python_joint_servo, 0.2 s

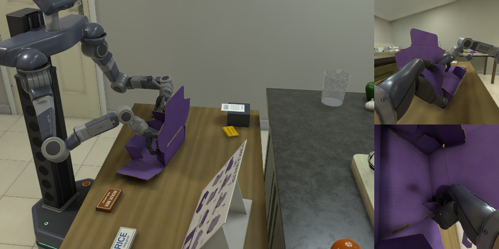R joints 35 45 -70 93 29 -64 -14, 565 -90 38, 32 -23 -92, 63 77 2, 0, tips 17 37 106, 19 51 107, 6 46 61, -10 43 56, -22 42 51. L joints 76 34 -77 90 112 -67 -43, 448 124 108, -7 -80 -59, -68 47 -56, 89, tips 15 4 124, 24 -101 125, 6 -98 125, -10 -40 66, -22 -39 60. Torso joints 492. Base. Camera 1214 -1364 1008, -33 80 -50, 92 38 0
right.servo_j([0.607, 0.788, -1.228, 1.616, 0.512, -1.119, -0.243])
right.gripper.move(0.000)
right.move_thumb(0.017, 0.037, 0.106)
right.move_index(0.019, 0.051, 0.107)
right.move_middle(0.006, 0.046, 0.061)
right.move_ring(-0.010, 0.043, 0.056)
right.move_little(-0.022, 0.042, 0.051)
left.servo_j([1.322, 0.602, -1.337, 1.570, 1.955, -1.175, -0.747])
left.gripper.move(0.089)
left.move_thumb(0.015, 0.004, 0.124)
left.move_index(0.024, -0.101, 0.125)
left.move_middle(0.006, -0.098, 0.125)
left.move_ring(-0.010, -0.040, 0.066)
left.move_little(-0.022, -0.039, 0.060)
torso.move(0.492)
base.move(0.000, 0.000, 0.000)

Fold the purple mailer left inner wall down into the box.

right.servo_j([0.604, 0.780, -1.237, 1.585, 0.521, -1.109, -0.253])
right.move_thumb(0.021, 0.059, 0.091)
right.move_index(0.024, 0.032, 0.091)
right.move_middle(0.006, 0.045, 0.063)
right.move_ring(-0.010, 0.044, 0.056)
right.move_little(-0.021, 0.041, 0.052)
left.servo_j([1.369, 0.534, -1.367, 1.587, 1.925, -1.154, -0.767])
left.move_index(0.024, -0.099, 0.125)
left.move_middle(0.006, -0.099, 0.125)
left.move_little(-0.021, -0.039, 0.060)
torso.move(0.491)
